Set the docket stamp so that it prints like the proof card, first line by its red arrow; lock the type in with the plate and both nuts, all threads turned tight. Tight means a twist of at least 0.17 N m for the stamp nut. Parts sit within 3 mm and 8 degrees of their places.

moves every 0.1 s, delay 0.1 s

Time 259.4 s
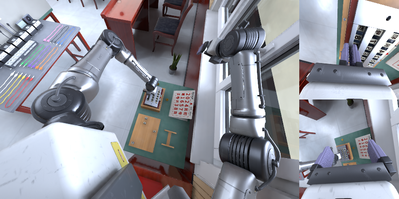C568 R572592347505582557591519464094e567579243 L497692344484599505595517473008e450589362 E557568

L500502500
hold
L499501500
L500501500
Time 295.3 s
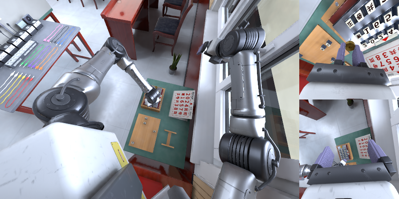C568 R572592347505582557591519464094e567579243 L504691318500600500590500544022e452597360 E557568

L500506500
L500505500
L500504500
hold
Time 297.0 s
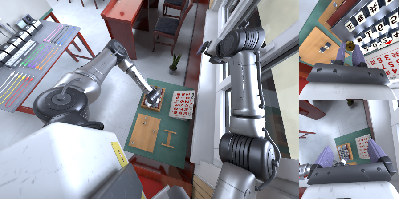C568 R572592346505582557591519464094e567579243 L504695318500600500590500543022e453599359 E557568

hold
hold
L500500500500506500500
L499501500500512500500
L499501500500517500500
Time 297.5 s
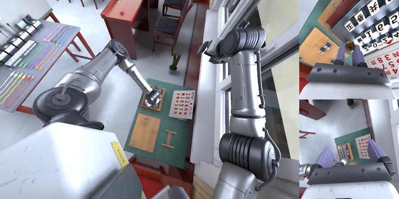C568 R572592346505582557591519464094e567579243 L504695318500600500592500540022e454599359 E557568

L498501500500519500500
L498501500500520500500
L498501500500521500500
L498501500500521500500
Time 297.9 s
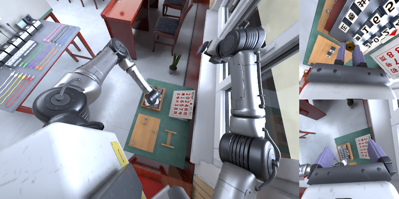C568 R572592347505582557591519464094e567579243 L503695318500600500599500516022e455597359 E557568

L498501500500520500500
L498500501500519500500e506494501
L499500501500517500500
L499500501500514500500
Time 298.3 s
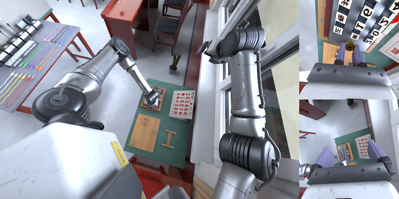C568 R572592346505582557591519464094e567579243 L503695318500600500599500487022e457595360 E557568

L499501501500511500510e499500500
L500501501500506500504
hold
hold
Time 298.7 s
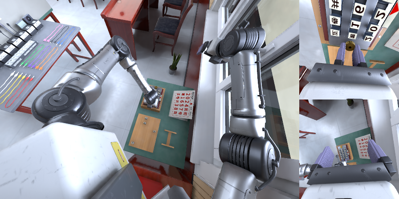C568 R572592347505582557591519464094e567579243 L502695318500600500596500472022e458595360 E557568

hold
hold
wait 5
L502502496
L504504494
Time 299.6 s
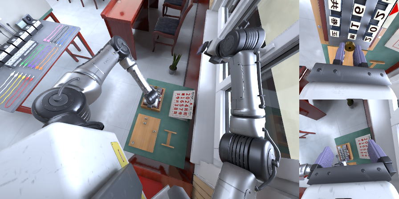C568 R572592347505582557591519464094e567579243 L502696318500600500596500472026e458595360 E557568

L506504502
L507502512
L509501520500501499500
L509500522
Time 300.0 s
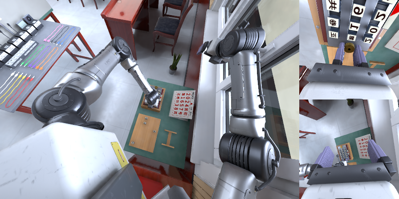C568 R572592346505582557591519464094e567579243 L503697319499600500596501472027e459595359 E557568

L502500516
L495499507
L490500495
L490500485
